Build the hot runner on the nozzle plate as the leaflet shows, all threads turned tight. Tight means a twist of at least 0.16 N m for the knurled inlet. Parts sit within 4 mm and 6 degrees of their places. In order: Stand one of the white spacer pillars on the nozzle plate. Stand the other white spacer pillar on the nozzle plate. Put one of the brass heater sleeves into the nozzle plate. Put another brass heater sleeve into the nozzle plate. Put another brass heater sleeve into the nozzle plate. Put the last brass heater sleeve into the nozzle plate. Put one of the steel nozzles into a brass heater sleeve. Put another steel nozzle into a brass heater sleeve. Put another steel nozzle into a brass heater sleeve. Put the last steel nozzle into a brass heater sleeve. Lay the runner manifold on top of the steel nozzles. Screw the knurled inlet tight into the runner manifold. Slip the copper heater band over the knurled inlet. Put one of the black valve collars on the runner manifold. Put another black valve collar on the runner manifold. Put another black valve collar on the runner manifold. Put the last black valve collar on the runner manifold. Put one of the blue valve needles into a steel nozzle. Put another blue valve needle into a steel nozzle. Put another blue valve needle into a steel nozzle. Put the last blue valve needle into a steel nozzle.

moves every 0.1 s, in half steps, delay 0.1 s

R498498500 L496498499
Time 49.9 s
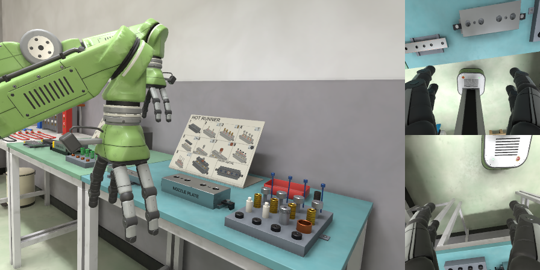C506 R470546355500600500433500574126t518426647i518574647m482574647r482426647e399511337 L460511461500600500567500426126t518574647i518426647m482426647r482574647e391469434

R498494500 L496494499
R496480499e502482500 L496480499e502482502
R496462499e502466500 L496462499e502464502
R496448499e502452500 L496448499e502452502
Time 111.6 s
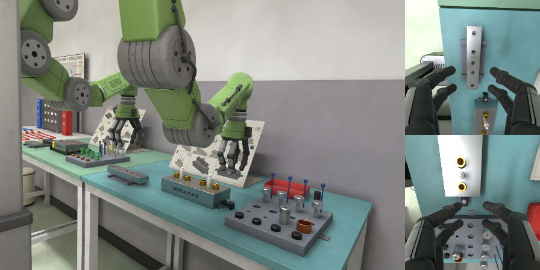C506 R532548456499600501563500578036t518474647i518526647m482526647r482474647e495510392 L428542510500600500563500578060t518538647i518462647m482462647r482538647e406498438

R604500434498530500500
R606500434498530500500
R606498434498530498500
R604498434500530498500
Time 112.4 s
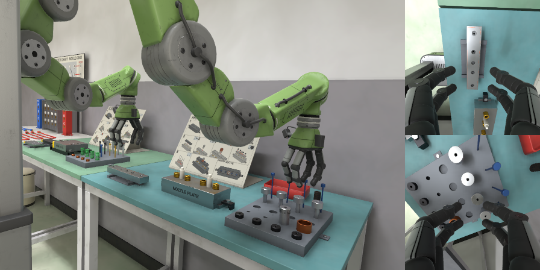C506 R577548428499600500591501542036t518474647i518526647m482526647r482474647e515507386 L428541510500600500563500578060t518538647i518462647m482462647r482538647e406498438

R556526463500516498500
R527534482500508498500
R507528493
R498512498
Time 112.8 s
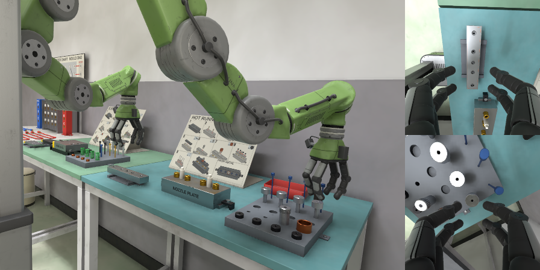C506 R587555422499600500594501533036t518474647i518526647m482526647r482474647e522505384 L429541510500600500563500578060t518538647i518462647m482462647r482538647e406498438

hold
hold
hold
hold
hold
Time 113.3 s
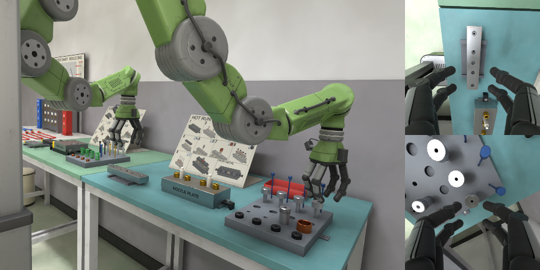C506 R587555422500600500594500533036t518474647i518526647m482526647r482474647e522506383 L428541510500600500563500578060t518538647i518462647m482462647r482538647e406498438

R496498499
hold
hold
hold
R498504498
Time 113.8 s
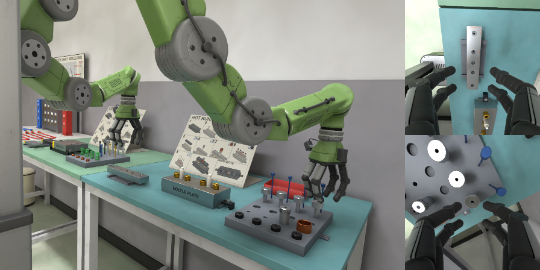C506 R587555422500600500594500533036t518474647i518526647m482526647r482474647e521506383 L428541510500600500563500578060t518538647i518462647m482462647r482538647e406498438

R498512498
R498522498
R498528500t500503500i500497500m500497500r500503500
R498524500t500508500i500491500m500491500r500509500
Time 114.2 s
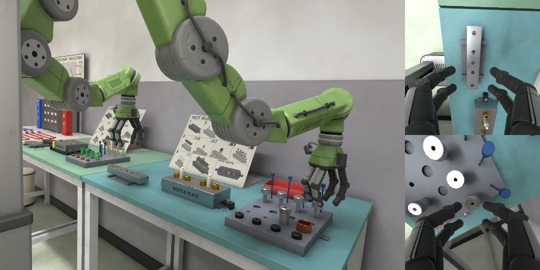C506 R587559422500600499594501533036t518474647i518526647m482526647r482474647e521506383 L428541510500600500563500578060t518538647i518462647m482462647r482538647e406498438

R498516500t500512500i500487500m500488500r500512500
R498506498t500502499i500496499m500496499r500504499
Rt500508496i500486494m500488495r500512495
Rt500517492i500474487m500479489r500521489
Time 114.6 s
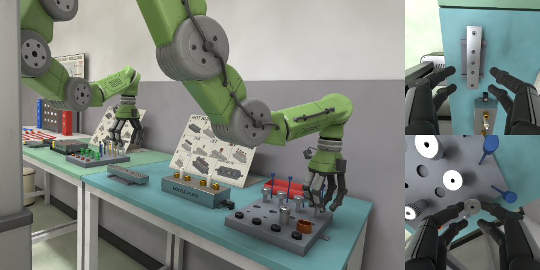C506 R587562422500600500594500533025t518480647i518520647m482516646r482484646e521507383 L428541510500600500563500578060t518538647i518462647m482462647r482538647e406498438

Rt500523490i500469484m500474486r500526486
Ri500471486m500483491r500517491
Rt500524490i500469486m500483492r500517492
Ri500469485
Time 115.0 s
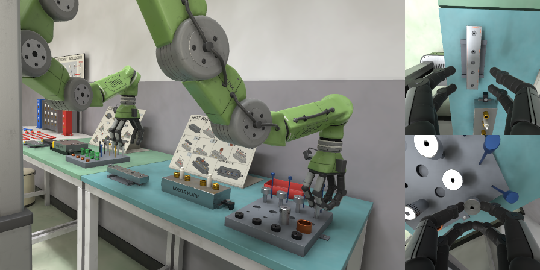C506 R587562422500600500594500533022t518481646i518519646m482505641r482495641e521507383 L428541510500600500563500578060t518538647i518462647m482462647r482538647e406498438

Rt500523490r500517491
hold
hold
R498480500
R498460500
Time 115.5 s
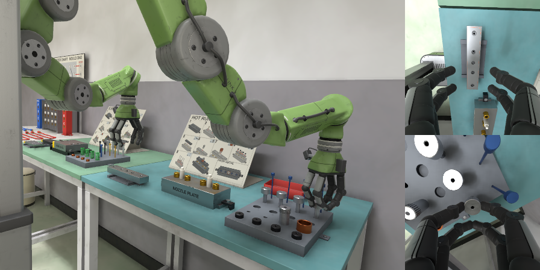C506 R587562422500600500594500533021t518482646i518519646m482505642r482495642e521507383 L428541510500600500563500578060t518538647i518462647m482462647r482538647e406498438

R498432500
R496412499
R485410506500498500500
R468424514500494500500
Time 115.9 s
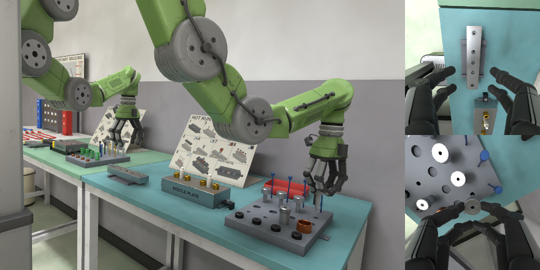C506 R587550422500600500594500533021t518482646i518519646m482505642r482495642e522505384 L428541510500600500563500578060t518538647i518462647m482462647r482538647e406498438

R444454526500488500500
R420480539500482502500
R405494545500478502500
R402498549500476500500
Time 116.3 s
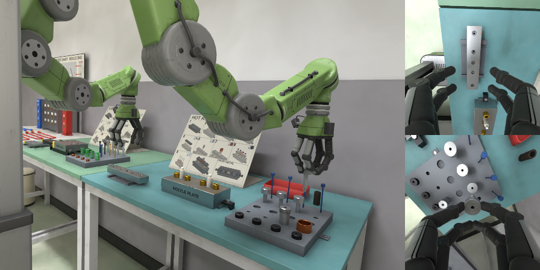C506 R576539427500600500591499541021t518482646i518519646m482505642r482495642e517504386 L428541510500600500563500578060t518538647i518462647m482462647r482538647e406498438

R400498548500476500500
R400498546500476502500
R402500547500478502500
R402500547500478502500
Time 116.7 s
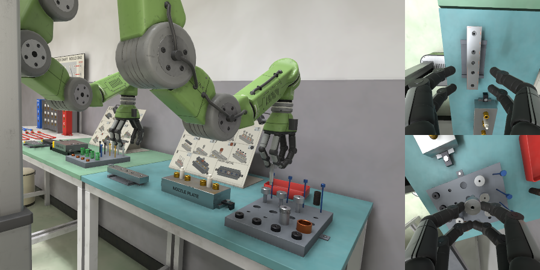C506 R555539438501600500582499557021t518482646i518519646m482505642r482495642e505505386 L428542510500600500563500578060t518538647i518462647m482462647r482538647e406498438

R402506547500476502500
R402512547500476502500
R407520545502478502500
R413524542502480502500
